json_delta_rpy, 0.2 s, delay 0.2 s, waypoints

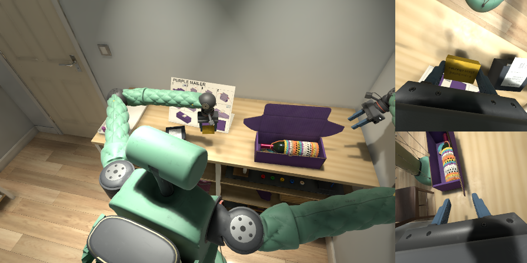R 827 -599 1056, -16 55 -82, 97 24 -3, 50. L 617 97 962, 0 1 -100, -38 93 1, 69. Base. Camera -185 -260 1902, 60 32 -74, 40 -91 -7

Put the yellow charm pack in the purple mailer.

{"right": {"position": {"x": 0.8, "y": -0.2, "z": 1.5}, "rotation": {"roll": -0.3, "pitch": -0.3, "yaw": 0.7}}, "left": {"position": {"x": -7.8, "y": -139.0, "z": 1.2}, "rotation": {"roll": -0.4, "pitch": 0.0, "yaw": -0.5}, "grip": 0.61}}
